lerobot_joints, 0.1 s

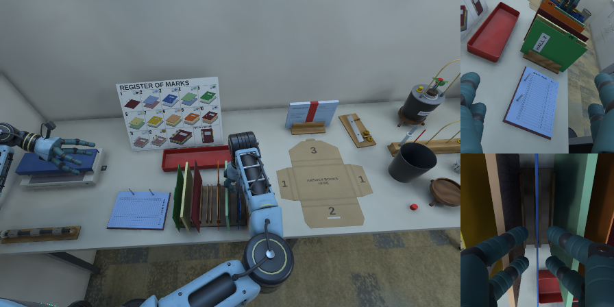R joints 77 64 -81 80 87 -86 -79, 515 -407 160, 0 5 -100, -8 100 5, 17, tips 19 -17 131, 19 17 131, -19 17 131, -19 -17 131. L joints 42 21 -12 75 -94 97 -127, 553 117 240, -1 -87 -49, -87 -24 43, 112, tips 19 66 131, 19 -66 131, -19 -66 131, -19 66 131. Torso joints 740. Base. Camera 106 -427 909, 58 6 -81, 6 -100 -3
{"right_j1.pos": 77.3, "right_j2.pos": 64.3, "right_j3.pos": -80.7, "right_j4.pos": 80.1, "right_j5.pos": 87.4, "right_j6.pos": -86.1, "right_j7.pos": -79.1, "right_grip.pos": 16, "right_thumb_x.pos": 18.6, "right_thumb_y.pos": -16.6, "right_thumb_z.pos": 130.8, "right_index_x.pos": 18.6, "right_index_y.pos": 16.9, "right_index_z.pos": 131.3, "right_middle_x.pos": -18.6, "right_middle_y.pos": 17.1, "right_middle_z.pos": 131.1, "right_ring_x.pos": -18.6, "right_ring_y.pos": -17.2, "right_ring_z.pos": 131.2, "left_j1.pos": 41.5, "left_j2.pos": 20.6, "left_j3.pos": -11.7, "left_j4.pos": 75.2, "left_j5.pos": -93.9, "left_j6.pos": 96.8, "left_j7.pos": -127.4, "left_grip.pos": 100, "left_thumb_x.pos": 18.6, "left_thumb_y.pos": 66.1, "left_thumb_z.pos": 131.0, "left_index_x.pos": 18.6, "left_index_y.pos": -66.1, "left_index_z.pos": 131.0, "left_middle_x.pos": -18.6, "left_middle_y.pos": -66.1, "left_middle_z.pos": 131.0, "left_ring_x.pos": -18.6, "left_ring_y.pos": 66.1, "left_ring_z.pos": 131.0, "t1.pos": 740.0, "forward.pos": 0.0, "left.pos": 0.0, "turn_left.pos": 0.0}

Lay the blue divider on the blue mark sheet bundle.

{"right_j1.pos": 76.4, "right_j2.pos": 64.1, "right_j3.pos": -80.8, "right_j4.pos": 79.6, "right_j5.pos": 87.3, "right_j6.pos": -85.1, "right_j7.pos": -79.3, "right_grip.pos": 15, "right_thumb_x.pos": 18.7, "right_thumb_y.pos": -16.7, "right_thumb_z.pos": 130.3, "right_index_x.pos": 18.6, "right_index_y.pos": 16.6, "right_index_z.pos": 131.5, "right_middle_x.pos": -18.6, "right_middle_y.pos": 17.4, "right_middle_z.pos": 131.4, "right_ring_x.pos": -18.6, "right_ring_y.pos": -17.6, "right_ring_z.pos": 131.2, "left_j1.pos": 41.6, "left_j2.pos": 20.5, "left_j3.pos": -11.8, "left_j4.pos": 75.1, "left_j5.pos": -93.9, "left_j6.pos": 96.8, "left_j7.pos": -127.4, "left_grip.pos": 100, "left_thumb_x.pos": 18.5, "left_thumb_y.pos": 66.1, "left_thumb_z.pos": 131.0, "left_index_x.pos": 18.6, "left_index_y.pos": -66.1, "left_index_z.pos": 131.0, "left_middle_x.pos": -18.6, "left_middle_y.pos": -66.1, "left_middle_z.pos": 131.0, "left_ring_x.pos": -18.6, "left_ring_y.pos": 66.1, "left_ring_z.pos": 131.0, "t1.pos": 740.0, "forward.pos": 0.1, "left.pos": -0.2, "turn_left.pos": 0.0}
